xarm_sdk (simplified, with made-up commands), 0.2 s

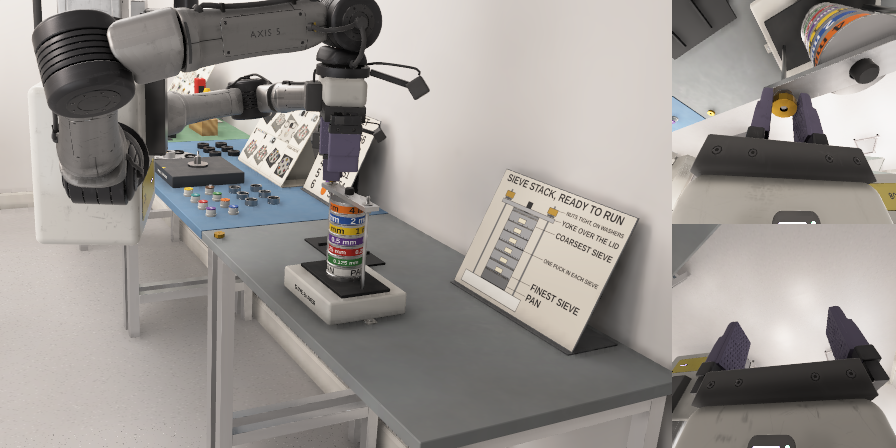R 386 -470 483, 0 0 -100, 0 -100 0, 94. L 472 254 274, 0 0 -100, -26 -96 0, 27. Base. Camera 245 -1536 721, 13 95 -30, 99 -12 5
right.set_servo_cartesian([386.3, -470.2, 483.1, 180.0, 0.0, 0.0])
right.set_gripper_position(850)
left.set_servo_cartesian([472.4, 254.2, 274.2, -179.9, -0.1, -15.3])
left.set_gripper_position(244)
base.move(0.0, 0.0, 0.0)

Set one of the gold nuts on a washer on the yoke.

right.set_servo_cartesian([385.9, -470.2, 483.1, 180.0, 0.0, 0.0])
left.set_servo_cartesian([471.9, 253.9, 273.5, -179.9, -0.1, -42.7])
left.set_gripper_position(156)
